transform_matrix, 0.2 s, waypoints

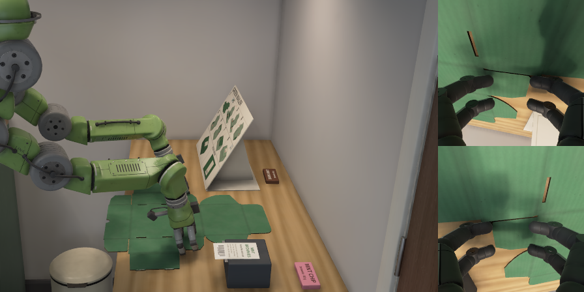R 511 -211 9, 28 5 -96, 37 92 15, 47, tips 18 -31 132, 18 31 130, -18 31 130, -18 -31 130. L 621 60 12, 33 -28 -90, 37 91 -15, 46, tips 18 32 131, 18 -31 131, -18 -31 131, -18 31 131. Base. Camera -105 -1445 861, 46 81 -37, 88 -48 4
right matrix: -0.887 0.367 0.282 0.511 0.394 0.918 0.046 -0.211 -0.242 0.152 -0.958 0.009; gripper: 0.047; thumb: 0.018 -0.031 0.132; index: 0.018 0.031 0.130; middle: -0.018 0.031 0.130; ring: -0.018 -0.031 0.130
left matrix: -0.868 0.374 0.327 0.621 0.288 0.915 -0.283 0.060 -0.406 -0.152 -0.901 0.012; gripper: 0.046; thumb: 0.018 0.032 0.131; index: 0.018 -0.031 0.131; middle: -0.018 -0.031 0.131; ring: -0.018 0.031 0.131
base: 0.000 0.000 0.000

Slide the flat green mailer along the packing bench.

right matrix: -0.886 0.368 0.282 0.511 0.397 0.916 0.052 -0.210 -0.240 0.158 -0.958 0.006; gripper: 0.048; thumb: 0.018 -0.032 0.133
left matrix: -0.870 0.374 0.321 0.621 0.288 0.914 -0.286 0.061 -0.400 -0.156 -0.903 0.011; gripper: 0.048; thumb: 0.019 0.033 0.133; index: 0.018 -0.033 0.132; middle: -0.018 -0.033 0.132; ring: -0.018 0.033 0.132
